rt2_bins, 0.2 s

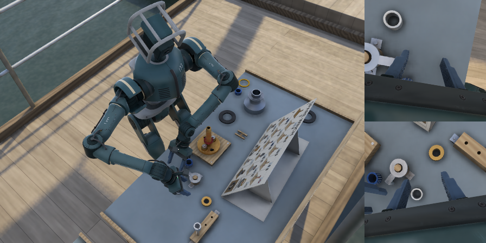R 518 -289 118, 25 43 -87, 86 -51 0, 61. L 367 -226 55, 6 -50 -87, -99 -12 0, 63. Base. Camera 1083 -711 1458, -50 39 -78, 67 74 -7

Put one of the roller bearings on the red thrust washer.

0 128 128 128 128 128 128 113 128 142 130 128 128 151 109 128 128 128
